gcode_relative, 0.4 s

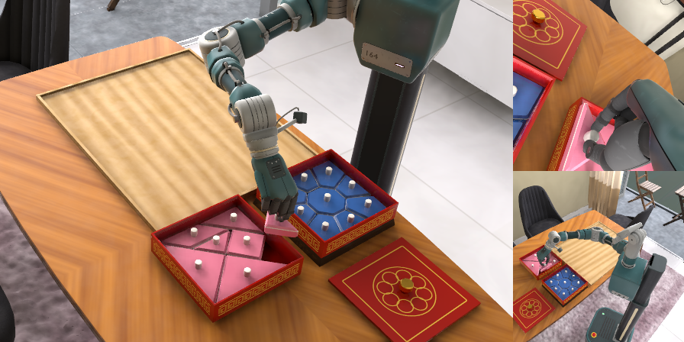R 618 26 866, -1 0 -100, 46 89 0, 4, tips 16 33 124, 16 59 125, 7 45 63, -10 43 56, -22 42 51. Base. Camera 1622 486 1909, -68 -35 -65, -53 84 9

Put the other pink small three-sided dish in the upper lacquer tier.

G91 G1 X17.8 Y15.1 Z-15.6 A0.0 B0.0 C0.0 S0.0
